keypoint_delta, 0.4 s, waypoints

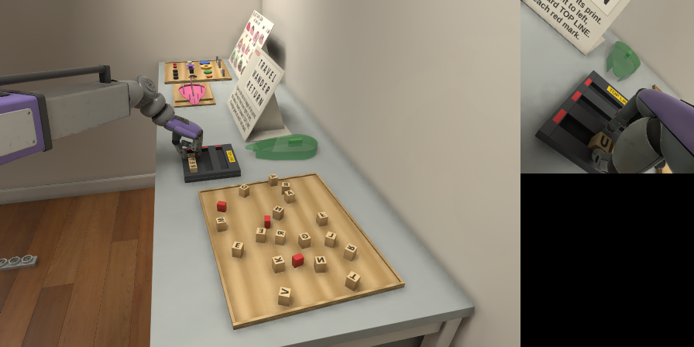R -198 524 939, 0 100 -2, 97 0 22, 3, tips 15 32 122, 15 66 123, 7 33 74, -8 29 68, -16 31 59. Base. Camera 1385, 1 53 85, 100 -1 0

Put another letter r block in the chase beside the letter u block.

R500500500496500499504500501t500496500i500502500m500501503r500501503l500500502
